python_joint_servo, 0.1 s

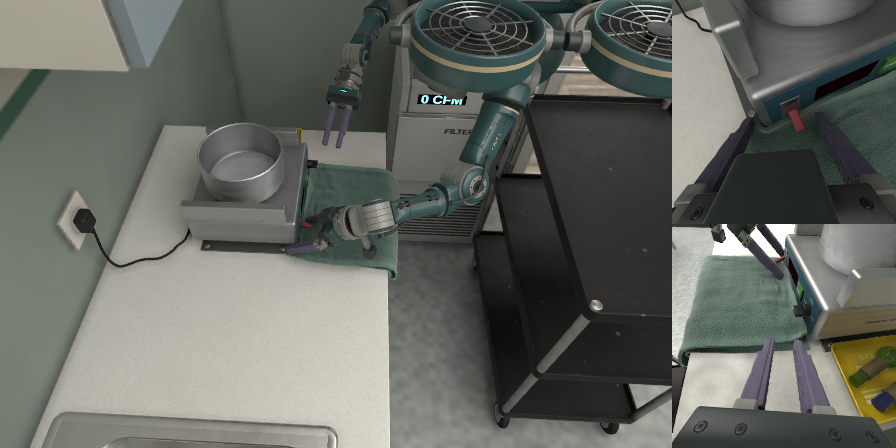R joints 78 10 -98 79 -88 22 -14, 399 159 969, 21 80 -56, 97 -25 1, 24. L joints 23 43 18 65 68 -72 -54, 451 428 931, 70 -28 -66, -37 -93 -1, 80. Torso joints 583. Camera 338 1072 1796, 4 -62 -79, -100 -5 0
right.servo_j([1.359, 0.181, -1.715, 1.371, -1.540, 0.388, -0.248])
right.gripper.move(0.024)
left.servo_j([0.399, 0.751, 0.308, 1.129, 1.183, -1.259, -0.949])
left.gripper.move(0.080)
torso.move(0.583)

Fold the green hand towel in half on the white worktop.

right.servo_j([1.359, 0.182, -1.715, 1.372, -1.540, 0.388, -0.248])
left.servo_j([0.391, 0.750, 0.312, 1.135, 1.184, -1.258, -0.947])
